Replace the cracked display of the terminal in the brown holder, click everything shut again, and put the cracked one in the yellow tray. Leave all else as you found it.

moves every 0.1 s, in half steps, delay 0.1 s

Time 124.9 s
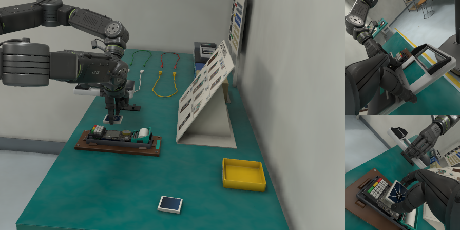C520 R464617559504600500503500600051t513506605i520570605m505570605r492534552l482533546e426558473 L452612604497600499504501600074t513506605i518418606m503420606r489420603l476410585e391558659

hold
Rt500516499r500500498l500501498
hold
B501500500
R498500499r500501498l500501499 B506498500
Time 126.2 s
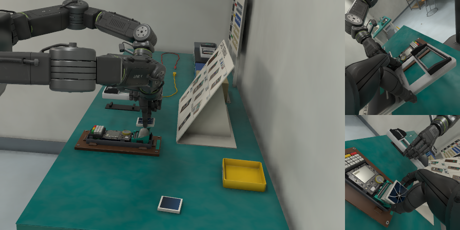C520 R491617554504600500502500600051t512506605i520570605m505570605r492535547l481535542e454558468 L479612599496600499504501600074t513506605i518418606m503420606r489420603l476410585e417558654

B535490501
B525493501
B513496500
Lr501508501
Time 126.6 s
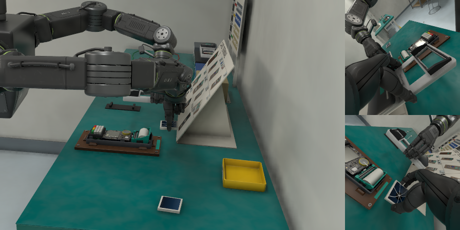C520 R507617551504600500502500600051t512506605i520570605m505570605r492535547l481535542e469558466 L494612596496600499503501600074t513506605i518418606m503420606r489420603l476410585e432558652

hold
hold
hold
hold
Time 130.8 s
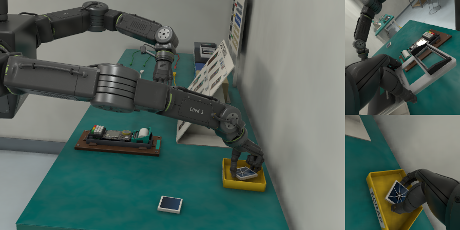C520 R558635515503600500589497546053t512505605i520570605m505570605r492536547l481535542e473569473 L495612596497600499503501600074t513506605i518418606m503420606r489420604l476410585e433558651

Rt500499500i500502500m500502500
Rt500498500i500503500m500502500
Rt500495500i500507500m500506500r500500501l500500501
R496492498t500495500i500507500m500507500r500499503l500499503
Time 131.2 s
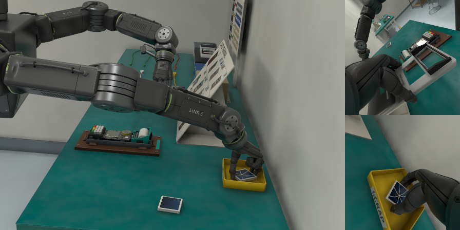C520 R558636516503600500589497546057t512503605i520573605m505572605r492535547l481535542e473568473 L495612596497600499503501600074t513506605i518418606m503420606r489420604l476411585e433558651

R496480498r500499506l501498505
R496454498l500499503
R493432497l500500501
R481422484500492500500r500500502l500500501
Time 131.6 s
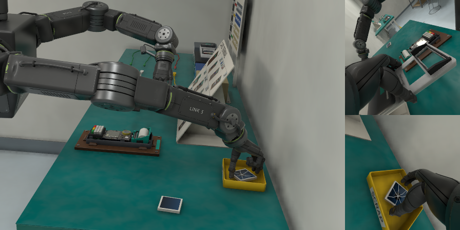C520 R558634515503600500588497546068t512498604i520579605m505579605r492534552l482533547e472567473 L495612596497600499503501600074t513506605i518418606m503420606r489420604l476411585e433558651

R462428469500482500500t501501500r500500503l501499503
R440452448500470500500
R424476431500460500500
R415494421499454502500l500500501e453500388
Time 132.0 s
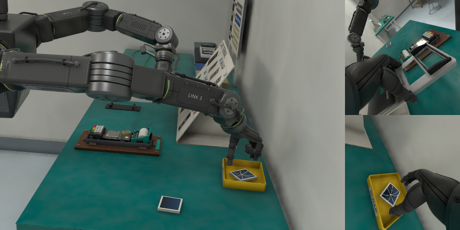C520 R554623512504600500585497553068t513499605i520579605m505579605r492534555l482532549e470560464 L495612596497600499503502600074t513506605i518418606m503420606r489420604l476411585e433558651

R411502417497452501500
R408504418499452502500
R406506417499452502500
R406508417499450502500
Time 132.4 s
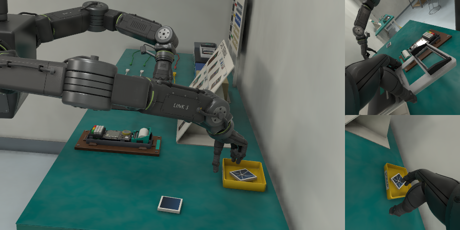C520 R541623500504600499570498572067t513499604i520579605m505579605r492534556l482532550e462560446 L495612596497600499503501600074t513506605i518418606m503420606r489420604l476411585e433558651

R407508415499450502500
R407508415499450502500
R408508418499452502500e436516437 Lt499456498m502518498r500507501
R410508418499452502500
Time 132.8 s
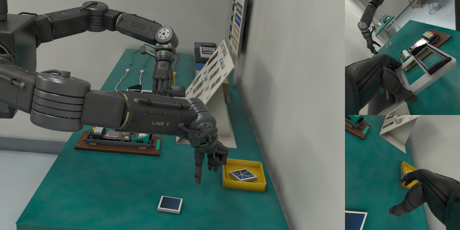C520 R525624485504600500546498589067t513499604i520579605m505579605r492534556l482532550e449565429 L495612596497600499503501600074t513506605i518418606m503420606r489420604l476411585e434559651

R415508423499454502500
R425506434499460502500
R439506445499468502500
R461504466499478502500
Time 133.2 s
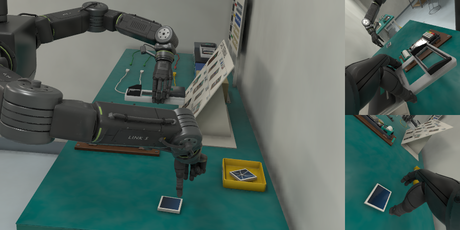C520 R512625474504600500524499597067t513499604i520579605m505579605r492534556l482532550e440567422 L495611596497600499503501600074t513506605i518418606m504420606r489420604l476411585e433559651

R478502481
hold
hold
hold
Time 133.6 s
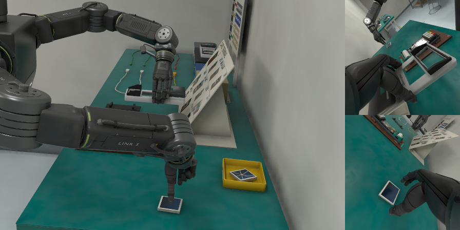C520 R509626471504600500517499598067t513499604i520579605m505579605r492534556l482532550e439567421 L495612596497600499503501600074t513506605i518418606m504420606r489420604l476411585e434559651

hold
R496516514
R493534525498498499500
R493544530
R494542523
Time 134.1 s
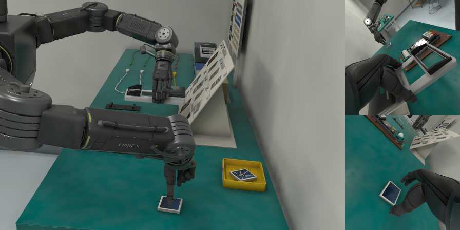C520 R509628472503600500517500599067t513499604i520579605m505579605r492534556l482532550e439568422 L495611596497600499503501600074t513506605i518418606m504420606r489420604l476411585e434559651

R495538515
R496534509t500503500i500497500m500497500
R496528505t500505500i500494500m500495500
R499518502t500505500m500495500
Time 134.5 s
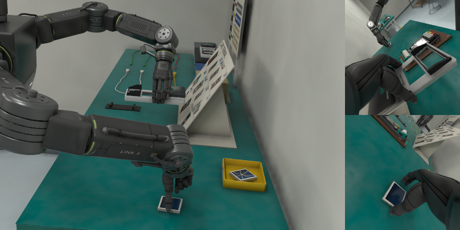C520 R508634475503600499516500599066t513500605i520579605m505579605r492534556l482532550e441570423 L495612596497600499503501600074t513506605i518418606m504420606r489420604l476411585e434559651

Rt500505500i500494500m500495500
Rt500505500i500494500m500495500 Lt500456498i499521501m500518498r501506500l501503502
R497500501t500505500i500495500m500495500
Rt499500500i500499500m501500500
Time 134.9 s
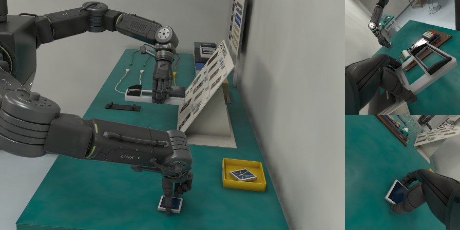C520 R508637475503600499516500599054t513505604i520572605m505572605r492534556l482532550e441571423 L495612596497600499503501600073t513506605i518419607m504420606r489420604l476411585e434559651

Rt500506500i500497500m500498500r500500499
Rt501513500i499495500m500495500r500500497l500500498
Rt501517499i499492500m500493499l501500498
Rr500500497
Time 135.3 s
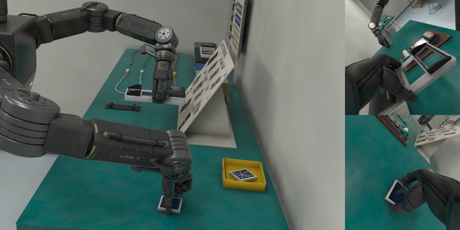C520 R508637475504600499516500599053t513506605i520571605m505571605r492534554l482532549e441571423 L495612596497600499503501600073t514506605i517420606m504420606r490420604l476411585e434559651

R498494499t501516499i500491500m500492499l501501498
R498484499r500500498
R498456499r499500498l500500498e499480497
R496428505e495468497
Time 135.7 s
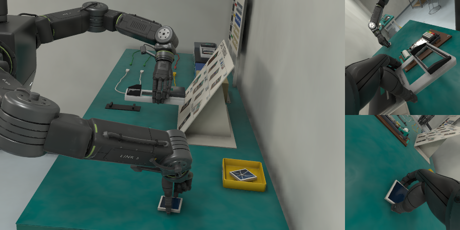C520 R508636475504600499516500599051t513507605i520570606m505571605r492534551l483533547e441571423 L495612596497600499503501600073t514506605i517419606m504420606r490420604l476411585e434559651

R488404525500498500500i499492499r500500498l500500498 Lt498456498r501507500l501502501
R476400551
R462424586500496500500
R450454611500494500500t502517498r500501498l500501499
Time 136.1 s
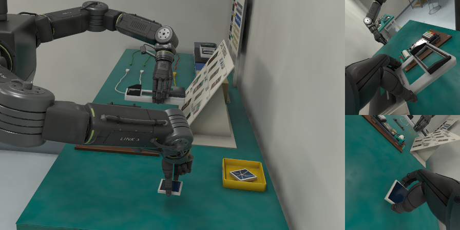C520 R507624478504600499516500599051t513506605i520570605m505571605r492534549l482533545e440565422 L495612596497600499503501600073t514506605i517420606m504420606r490420604l476411585e434558651

R442480630
R439492637502494501500e540484532
R435496640502494501500e549476542
R434498641502494501500 Lt497456498
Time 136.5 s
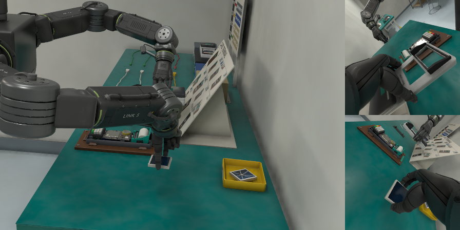C520 R498619499504600499513501599051t514507605i520570605m505571605r492535548l482534544e445562426 L495612596497600499503501600073t514506605i517420606m504420606r490420604l477411585e434558651

R434498641502494501500r499501499l500501499
R434498641502494501500
R434500641502494501500
R434500641503492499500e568468596
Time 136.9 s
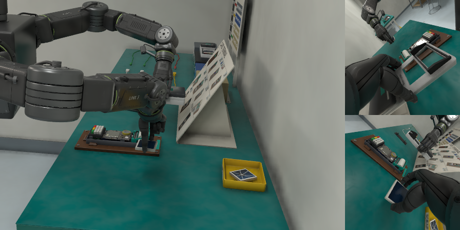C520 R490618519503600499510501599051t514507604i520570605m505571605r491535547l482535543e452559433 L495612596497600499503501600073t514506605i517420606m504420606r490420604l477411585e434559651

R437498640e566466606
R438498634503494499500
R446500616502494501500
R454500593 Lt496456498i500520502l500501501
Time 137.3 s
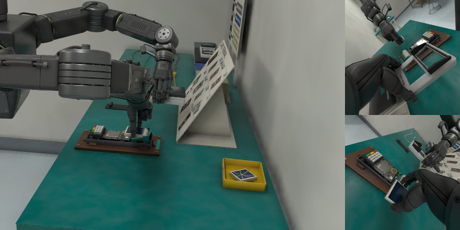C520 R481618540504600499507501600051t514507604i520570605m505571605r491535547l482535543e462554448 L495612596497600499503501600073t514506605i517420606m504420606r490420604l477411585e434558651

R470500561
hold
Rt500516499r500501500
hold
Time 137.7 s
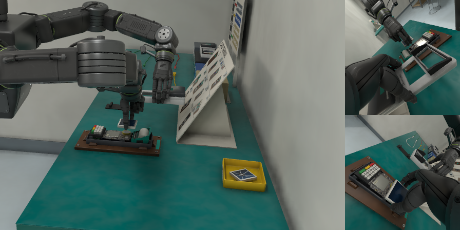C520 R475619553503600499505501600051t514507604i520570605m505571605r491535547l482535543e467552459 L495612596497600499503501600074t512506604i518419607m503420606r490420604l476410585e434558651

R498498499
hold
R496500500
R476508509501500498500
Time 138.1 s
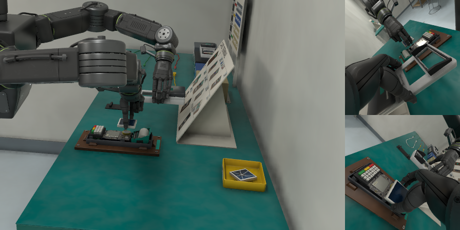C520 R475618553503600500505500600051t513507605i520570605m505571605r491536547l482535543e467552459 L495612596497600499503501600074t512506604i518419607m503420606r490420603l476410585e434558651

R455518521501498498500
R441528528
R438534529503498499500
R452538522
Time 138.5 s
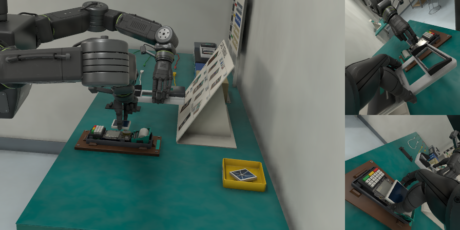C520 R469621556504600500504500600051t513507605i520570605m505571605r491536547l482535543e468553462 L495612596497600499503501600074t512506604i518419607m503420606r490420603l476410585e434558651

R467538513e511524525
R482528505e507516514 Lt499456498r500508501
hold
R496506500
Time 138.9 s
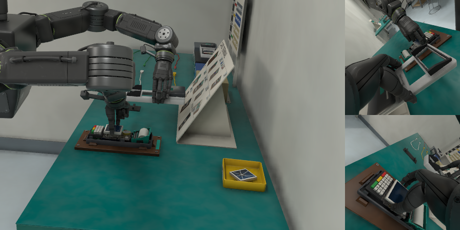C520 R464627559504600501504499600051t513507605i520570605m505571605r491536547l482535543e470556466 L495612596497600499503501600074t512506604i518419607m503420606r489420604l476410585e434558651

hold
hold
hold
R497502496
R497506496499500497500
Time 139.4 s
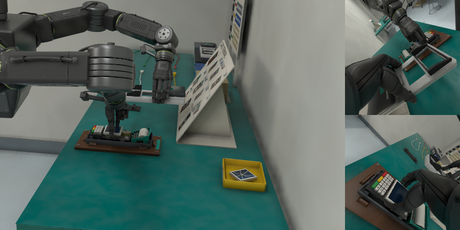C520 R464627559504600501504499600051t513507605i520570605m505571605r491536547l482535543e470557466 L495612596497600499503501600074t512506604i518419607m503420606r489420604l476410585e434558651

R497508496
R497508496 Lt500456498r501507500l499502501
R498508499
R498508499
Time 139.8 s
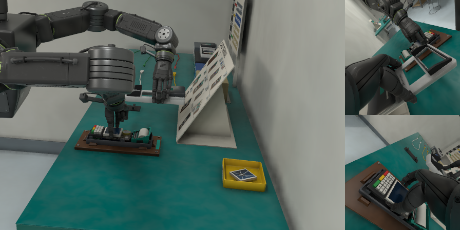C520 R464629559505600500504499600051t513507605i520570605m505571605r491536547l482535543e470557466 L495612596497600499503501600074t512506604i518419607m503420606r489420604l476411585e434558651

Ll499499500
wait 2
Rt500512499i500494500m499495499 Lt501456498l500502501
R499500497t500504500i500498500m500498500
Rt500499500i500501500m500501500
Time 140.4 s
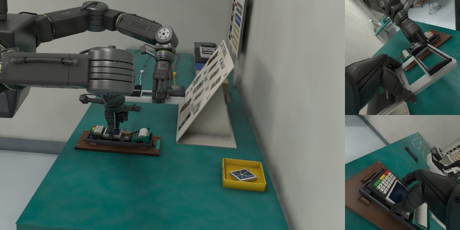C520 R464629559505600500504499600052t513506605i520570605m505571605r491536547l482535543e471558466 L495612596497600499503501600074t513506605i518418607m503420606r490420604l476410585e434558651

Rt500499500i500501500
Rt500498500i500502500m500502500 Lr500508501l500499500
R498498499t500498500i500502500m500502500
R498490499t500495500i500506500m500506500r500499501l500499501
R496480498t500490500i500511500m500511500 Lr501507500l500503502
R496464498t500492500m500509500r500498505l500499504
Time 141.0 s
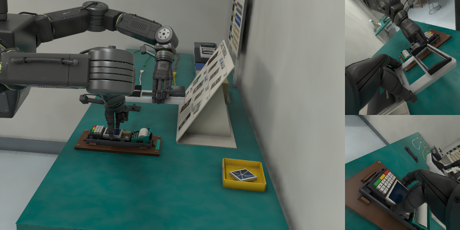C520 R464629559505600500504499600063t513501605i520577605m505577606r491535547l482535543e470557466 L495612596497600499503501600073t513505605i518418606m503420606r489420604l476409584e434558651

R496450494r500499504
R497444468499500502500l501498503
R498446444r500500502l501499503
R497462446
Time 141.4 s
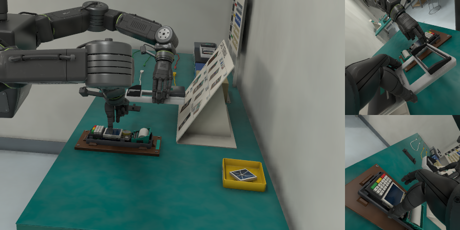C520 R464623558505600500504500600077t513495605i520584605m505584606r491534551l482533547e469553464 L495612596497600499503502600074t514506605i518418606m503420606r489420604l476411585e434558651

R497478463499500502500r500500502
Rr500500502l500500501
Rl500500501
Rr500500502 Lt498456498
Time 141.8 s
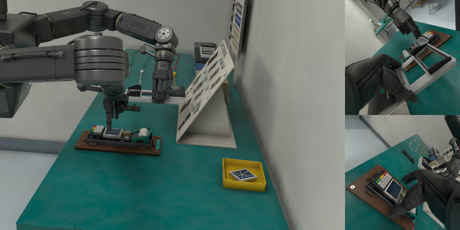C520 R464618551504600500504500600077t513495605i520584605m505584606r492534554l482533549e466550457 L495612596497600499503501600074t514506605i518418606m503420606r489420604l476411585e434558651

hold
R499498493t500497500i500503500m500503500 L494498493
R506494472t500495499i500505499m500506500 L481500474
R518488447 L467502447500502500500
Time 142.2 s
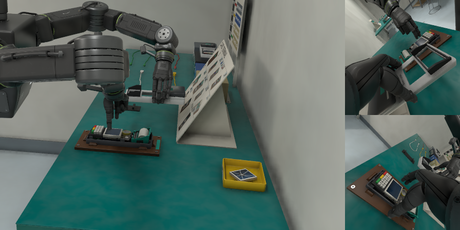C520 R464618551504600500504500600079t513494604i520585605m505584606r492534556l482533550e466550457 L495612596497600499503501600074t514506605i518418606m503420606r489420604l476411585e434558651

R530482417e456494415 L448504418
R540476395500502500500 L434506394500504500500
R543474383 L426506384498504499500e512486488
R543472383 L422508378
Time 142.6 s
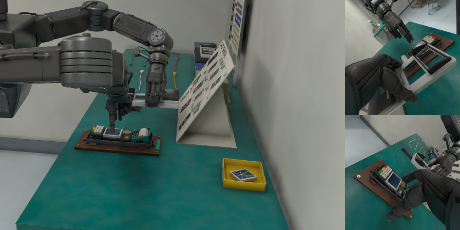C520 R469615538504600500504500600081t513490603i520587605m505589606r492534556l482533550e457550442 L487613584497600499504501600073t514506605i518418606m503420606r489420604l476411585e434557651

R537476396 L422508378498504499500
R531480415499500502500 L424512383
R520488443 L435526402497504501500t497456498l501502501
L449540425e535504468
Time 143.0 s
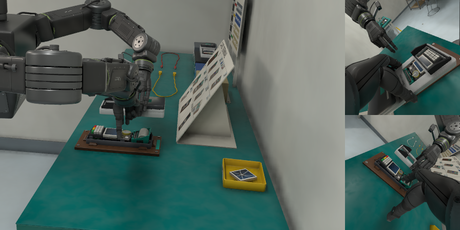C520 R475612522504600500505499600081t513490603i520587605m505589606r492534556l482533550e448553430 L475614565497600499506501600073t514506605i518418606m503420606r489420604l476411585e439555646

L468552454e526510477
L481556478
L491552491r501508501l500501500
L495544497
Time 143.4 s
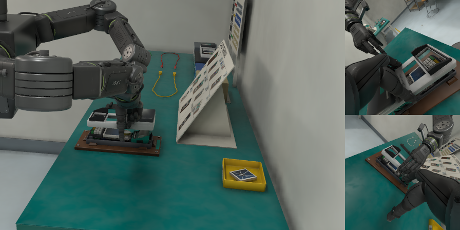C520 R475612520503600500505500600081t513490603i520587605m505589606r492534556l482533550e447554429 L471622558496600498507502600073t512505605i518418606m503420606r489420604l477411585e442557643

L497530501l500499500
L497518501
hold
Lr501507501l499502502
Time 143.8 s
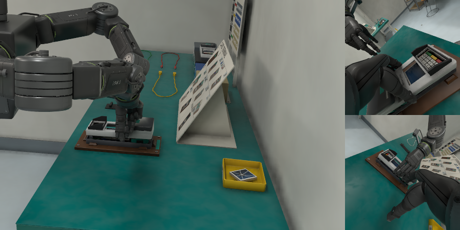C520 R475612520503600500505500600081t513490603i520587605m505589606r492534556l482533550e447554429 L470627558496600498507502600073t512505605i518418607m503420607r490420604l477410584e443559643

hold
Lt500456498l499504502
hold
hold
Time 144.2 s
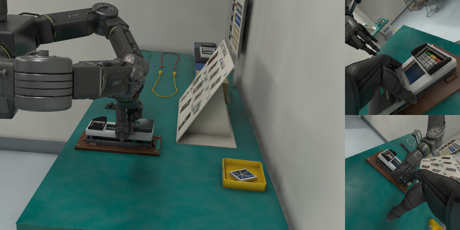C520 R475612520503600500505500600081t513490603i520587605m505589606r492534556l482533550e447554429 L470627558497600498507502600074t512506605i518418607m503420607r490420604l476411585e443559643

Lr500505500l501502501
R499498502
hold
hold
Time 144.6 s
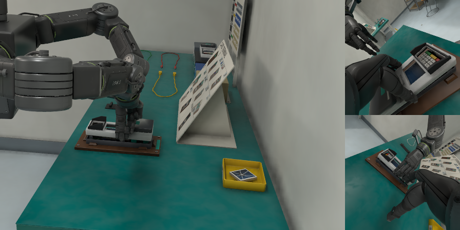C520 R476612520503600500505500600081t513490603i520587605m505589606r492534556l482533550e447554429 L470627558497600498507502600074t514506605i518418607m503421607r489420604l476412585e443559643

hold
L498502499499502497500
L500504500498502495500
L499508502
L497508501
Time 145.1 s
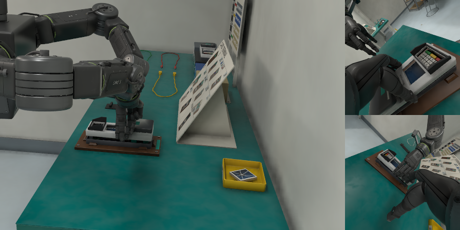C520 R476611520503600500505500600081t513490603i520587605m505589606r492534556l482533550e447554429 L470628557498600497508503600074t514506605i518418607m503421607r489420604l476412585e443559643

L497510501t497456498r501506500
L498510499498500499500
L498510499
L498510499
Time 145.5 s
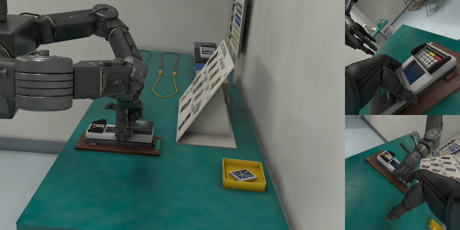C520 R476611520503600500505500600081t513490603i520587605m505589606r492534556l482533550e447554429 L470630557499600497508504600074t514506605i518418607m503421607r490421604l476412585e443561643

L497510501
L497512501
hold
hold
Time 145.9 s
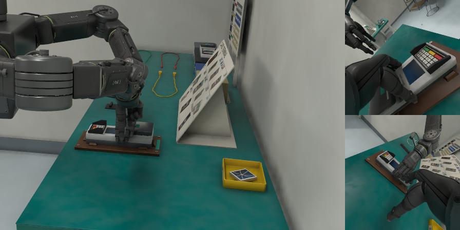C520 R476611520503600500505500600081t513490603i520587605m505589606r492534556l482533550e447554429 L470631557499600496508504600074t514506605i518418606m503421607r490421604l476411585e443561643

L497502501
L497494501t496456498l500501501
L497488501
L497484501
L497484501
hold
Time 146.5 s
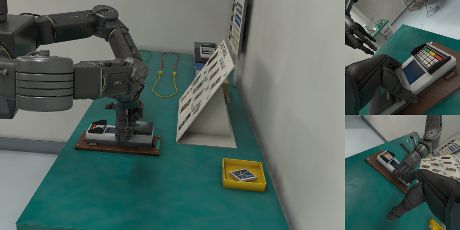C520 R476612520503600500505500600081t513490603i520587605m505589606r492534556l482533550e447554429 L470630558498600496508504600073t513505605i518418606m503420607r490420604l476411585e443561643

hold
hold
hold
L498494499
L498492499
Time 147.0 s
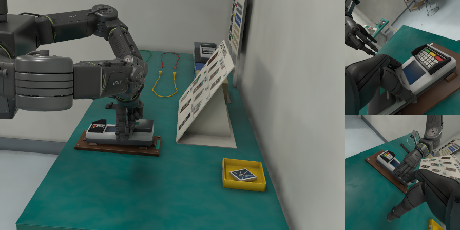C520 R476611520503600500505500600081t513490603i520587605m505589606r492534556l482533550e447554429 L470629558499600496508504600073t513505605i518418606m503420607r490420604l476411585e442561644

hold
hold
L497494501
Le501490498
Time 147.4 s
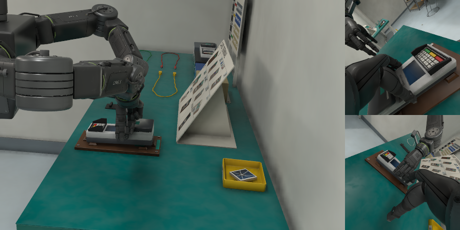C520 R476611520503600500505500600081t513490603i520587605m505589606r492534556l482533550e447554429 L470628558499600496508504600073t512505605i518418607m503420607r490420604l476411585e442560644

hold
hold
hold
hold
